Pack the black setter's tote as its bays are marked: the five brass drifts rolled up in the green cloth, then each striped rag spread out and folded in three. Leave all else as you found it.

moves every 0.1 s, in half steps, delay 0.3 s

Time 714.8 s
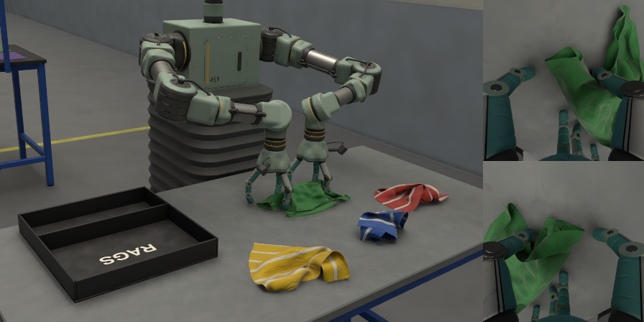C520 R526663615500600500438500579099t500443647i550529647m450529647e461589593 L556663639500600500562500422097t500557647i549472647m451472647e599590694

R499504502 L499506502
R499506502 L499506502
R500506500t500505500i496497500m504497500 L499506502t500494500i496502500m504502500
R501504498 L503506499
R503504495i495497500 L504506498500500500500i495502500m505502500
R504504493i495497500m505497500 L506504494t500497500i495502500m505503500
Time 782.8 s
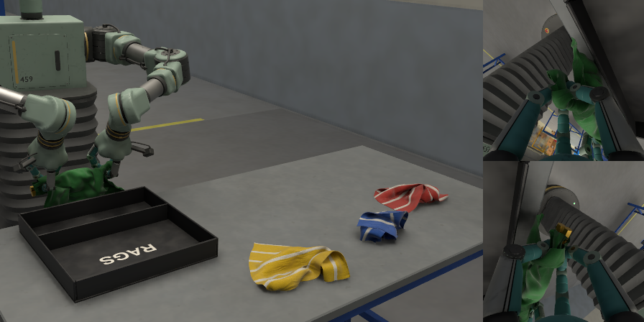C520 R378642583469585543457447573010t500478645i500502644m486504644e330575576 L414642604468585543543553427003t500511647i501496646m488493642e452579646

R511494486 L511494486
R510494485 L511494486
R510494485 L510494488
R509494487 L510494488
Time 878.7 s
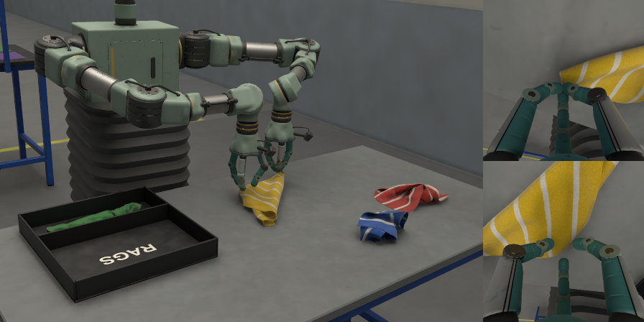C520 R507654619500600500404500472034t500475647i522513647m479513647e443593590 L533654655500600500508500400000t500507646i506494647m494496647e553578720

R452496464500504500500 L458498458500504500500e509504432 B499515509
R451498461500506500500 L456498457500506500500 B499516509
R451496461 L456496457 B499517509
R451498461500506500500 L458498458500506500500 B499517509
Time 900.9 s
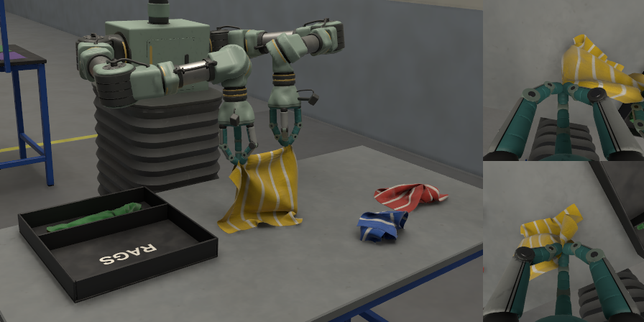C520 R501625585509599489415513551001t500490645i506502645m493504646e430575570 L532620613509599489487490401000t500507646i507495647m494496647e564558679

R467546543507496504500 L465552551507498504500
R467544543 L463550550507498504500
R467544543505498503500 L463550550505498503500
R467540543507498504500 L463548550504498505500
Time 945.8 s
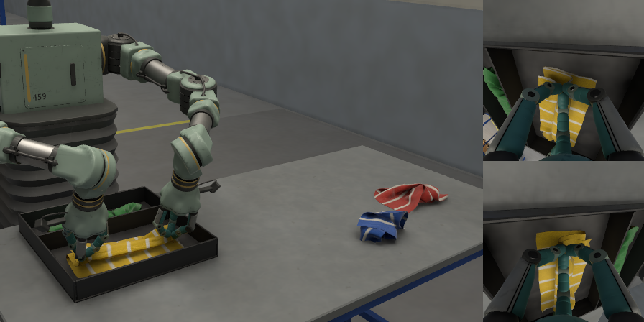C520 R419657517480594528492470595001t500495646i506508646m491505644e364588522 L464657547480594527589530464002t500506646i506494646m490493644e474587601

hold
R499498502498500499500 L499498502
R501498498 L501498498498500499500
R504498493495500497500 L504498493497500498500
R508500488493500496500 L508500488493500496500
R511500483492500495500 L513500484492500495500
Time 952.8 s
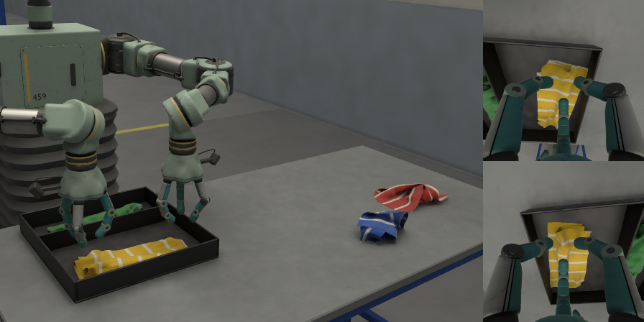C520 R424642511500600500501500600039t500473647i524514647m476514647e353580516 L470642541500600500595500468039t500528647i523486647m476486647e483578610

R503524525500540500500t500497500i503502500m497502500 L476524501500468500500t500503500i503498500m498498500
R503526525500542500500 L477524502500468500500i502499500
R502528523500540500500 L479526503500470500500
R503534521500530500500 L482534502498478499500
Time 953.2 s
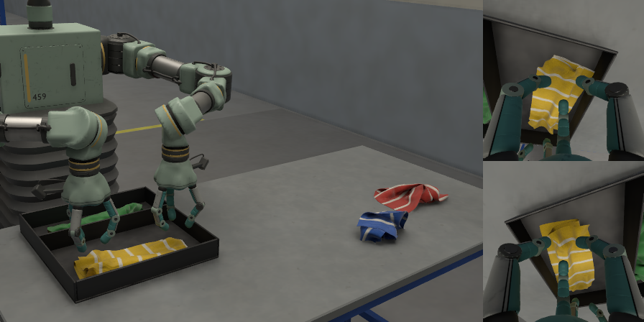C520 R424646514500600500523500597046t500469647i527515647m473515647e354585517 L466646540500600500599500484045t500531647i526485647m473485647e482582609

R501542517500518500500 L484542502500486500500
R501544513 L487544501500494500500
R500542507 L492540502
R499532504 L494532501
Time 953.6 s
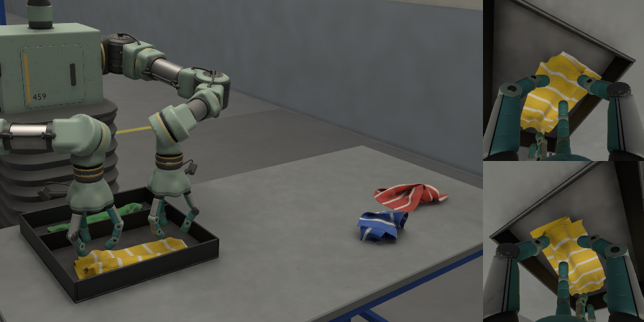C520 R425651518500600500543500590050t500467647i529517647m471517647e354589518 L463651540500600500600500501049t500533647i528484647m472483647e481586609

R499522504 L496522502
R499510504
hold
hold
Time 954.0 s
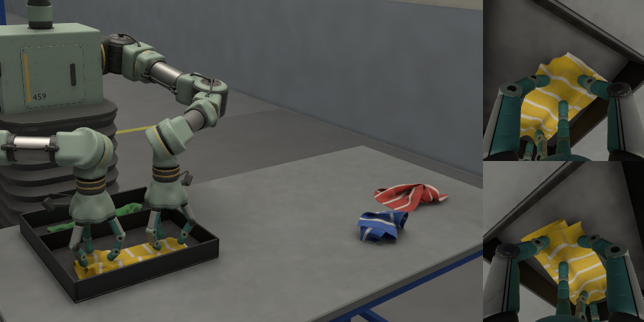C520 R425658519500600500547500588050t500467647i529517647m471517647e355594519 L462658540500600500600500504049t500533647i528484647m472483647e480591608

hold
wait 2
L500498500
hold
hold
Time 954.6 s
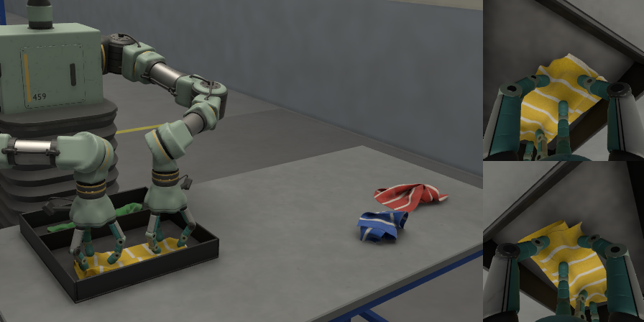C520 R426660519500600500547500589050t500467647i529517647m471517647e355595519 L461660540500600500600500504049t500533647i528484647m472483647e480592608

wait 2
R499498502
R499500502 L499498502
L499500502
R499500502
R500500500 L500500500
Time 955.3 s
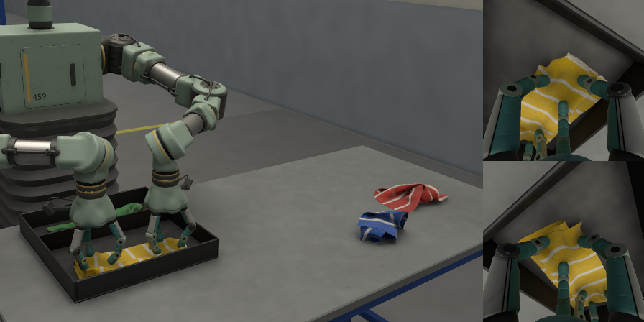C520 R426660519500600500546500589050t500467647i529517647m471517647e355595519 L462660540500600500600500504049t500533647i528484647m472483647e479592608

R502502497 L501500498
R504502493 L504500498
R505502492 L504500498
R508500491 L505500496
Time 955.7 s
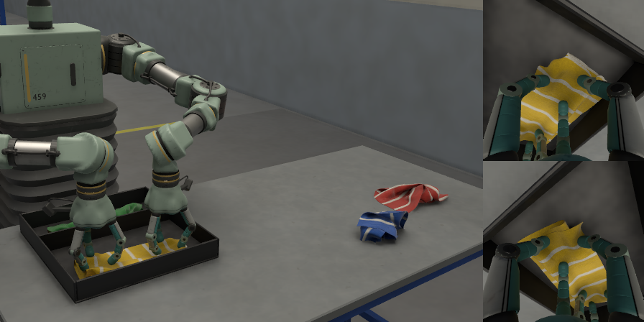C520 R426660519500600500546500589050t500467647i529517647m471517647e355596520 L462660540500600500600500504049t500533647i528484647m472483647e479592608

R507500493 L503500495
R507500490 L503502495
R505500492499500497500 L503500495
R507500490 L503500495
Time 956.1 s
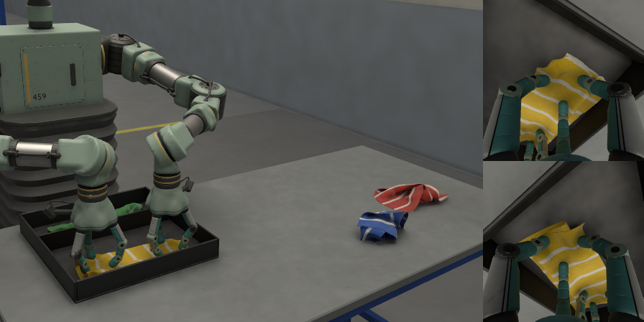C520 R427661518500600500546500589050t500467647i529517647m471517647e356596520 L462661539500600500600500504049t500533647i528484647m472483647e479592607

R505502492 L503498495
R505502492500500500500 L503498495m499500500
R505502492t500499500 L505498496t500501500
R508500491 L505498496
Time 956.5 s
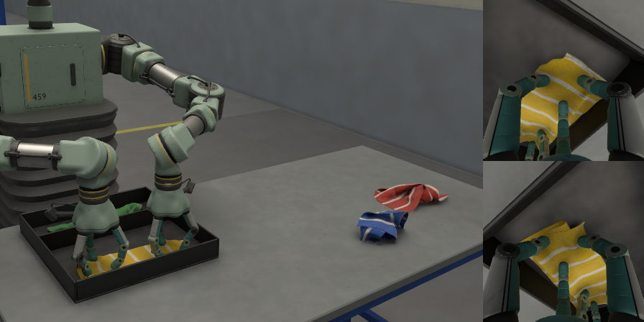C520 R428661516501600500546500589050t500468647i529517647m471517647e357596520 L463661538500600500600500504049t500532647i528484647m472483647e478592606

R508500491 L505500496
R507500490 L503500495
R505500492m500499500 L503498495
L502498497m499500500
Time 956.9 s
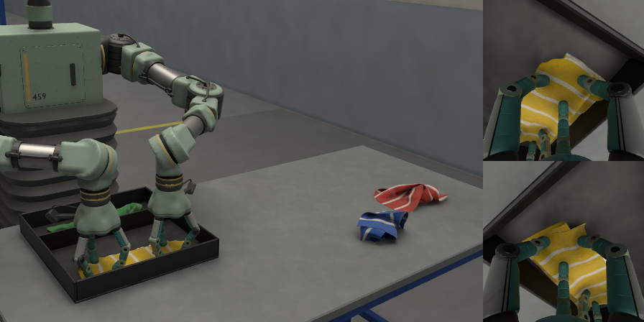C520 R429662514501600500547500589050t500468646i529517647m471517647e359596521 L464661537500600500600500504049t500533647i528484647m472483647e477592606

Rt500498501m500499499
Lt500501500
hold
Lm499500500
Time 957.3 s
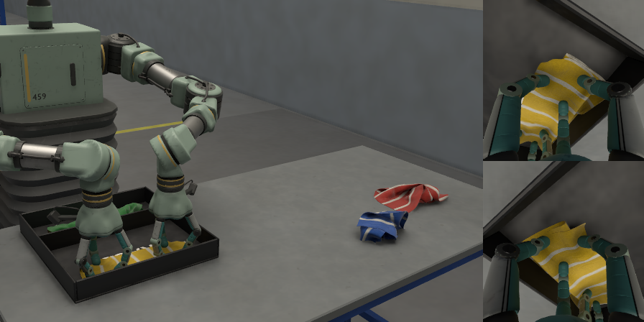C520 R430662513500600500547500588050t500468646i529517647m472517647e360595522 L465661536500600500600500504049t500533646i528484647m472484647e476592605

hold
R497496501m500501501 L499496502
R497490501 L499490502m499500500
R497480501 L499478502
R499464502 L499462504
R492448505500492500500t500501500i499499500m501499500 L501450510500504500500t500498500i497502499m503501499
R486440507500480500500t500502500 L504442519500514500500t500494499i492505498m508504498
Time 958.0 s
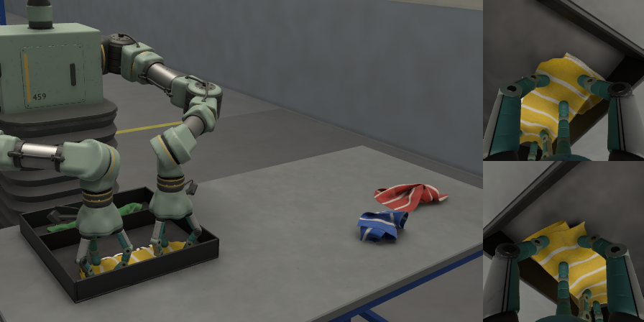C520 R430661513500600500547500589051t500467647i529517647m471517647e360595522 L465661535500600500600500504050t500533646i528484647m471484647e476592605

R478438507499468502500t500504499i497498499m503498499 L508438524500524500500t500499500i498501500m502500500
R475436510499460502500t500508498i491495497m509495497 L511436531500530500500t500494498i492505497m508504498
R473436509500456500500t500502499i498499499m502499499 L511436531500532500500t500499501i501499501m500500501
R470436509500454500500t500507498i492496498m508495498 L513438532500532500500t500496499i496502499m504503499
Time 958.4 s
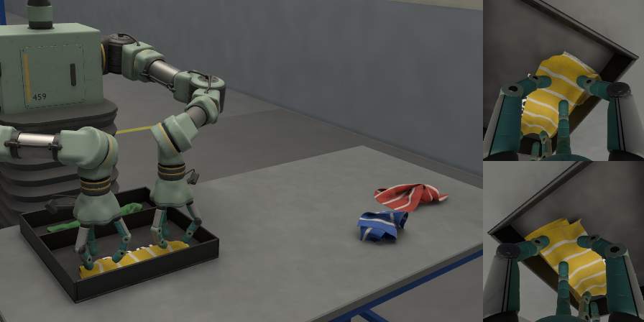C520 R429654513500600500541500591049t500467647i528516647m472516647e359591520 L465653537500600500600500500042t500530646i524486646m475486645e478588606

R471438508500456500500t500501501i501500502m499500502 L511440531500530500500t500500501i502499502m499499502
R473444509500460500500t500503499i496498499m504498499 L510444528500528500500t500497499i496502499m504502499
R478454507502468501500t500498501i502501501m498501501 L508454524500524500500t500492497i490506496m510506496
R484466506502476501500i502501501m498501501 L507466519500518500500t500500501i502499501m499499501
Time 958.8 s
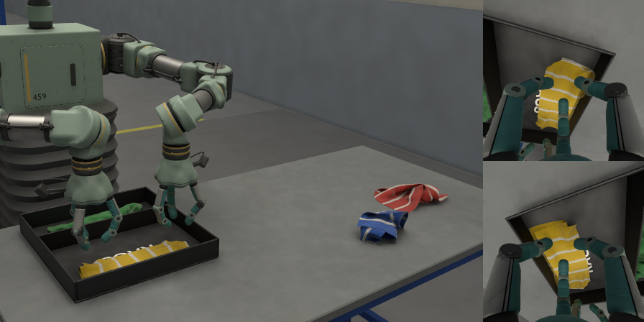C520 R425644514500600500518500598035t500474645i522513645m479512645e355583517 L468644541500600500598499482036t500527646i522487645m478487645e483581610

R490478505 L503480514
R493488503500492500500 L502488508m493496503
L499494504502502501500
hold
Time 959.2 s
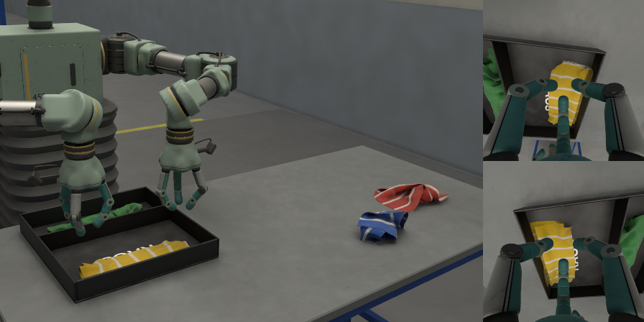C520 R422636515500600500499500600037t500473646i523513646m477513647e351577516 L469636545500600499595499469032t500525646i520488646m480488646e486575614

hold
hold
hold
B499505498
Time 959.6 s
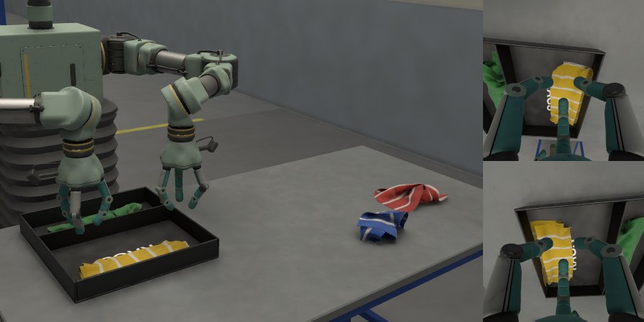C520 R422636515500600500498500600038t500473646i523513647m477513647e351576515 L469636545500600500595500468038t500527647i523486647m477486647e486574614

B497512494
B496522489
B494531485
B493539481
B491546477
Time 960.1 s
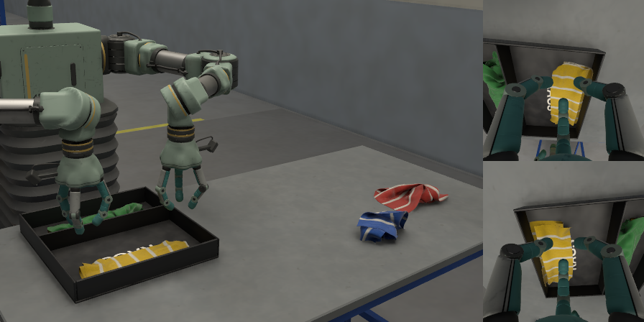C520 R421636515500600500498500600038t500473646i523513647m477513647e351576517 L469636545500600501595500467038t500527647i523486647m477486647e488574615

B490552474
B489558471
B489562469
B489565467
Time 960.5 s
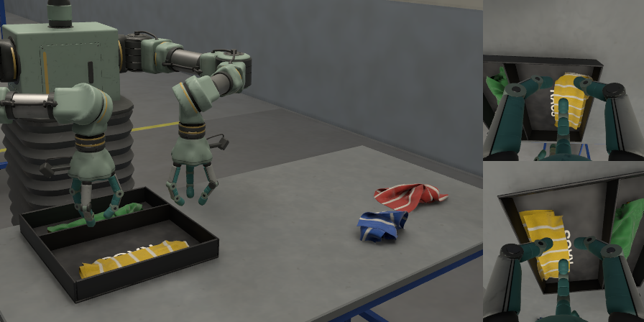C520 R427636526500600500505500600038t500473646i523513647m477513647e357576534 L477636553500600500592500461038t500527647i523486647m477486647e501574621

B488567467
B488568466
B488567467
B489565468
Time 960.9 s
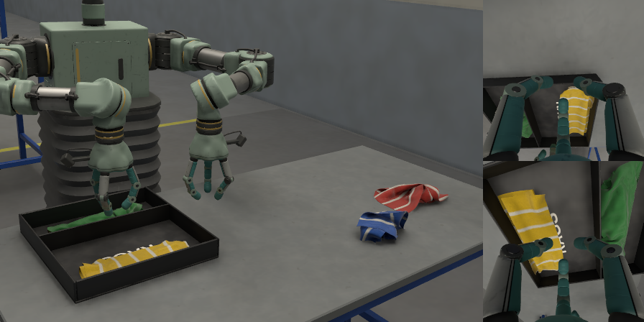C520 R433636538500600500513500599038t500473646i523513647m477513647e364576550 L485636561500600500589500454038t500527647i523486647m477486647e513574626

B489561469
B490557471
B490552474
B491546477
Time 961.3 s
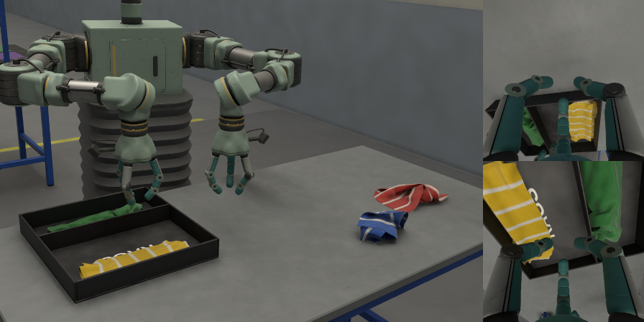C520 R444636553500600500523500597038t500473646i523513647m477513647e375576571 L498636570500600500584500445038t500527647i523486647m477486647e531574632

B493539480
B495531485
R496498499 B496522489
B497512494
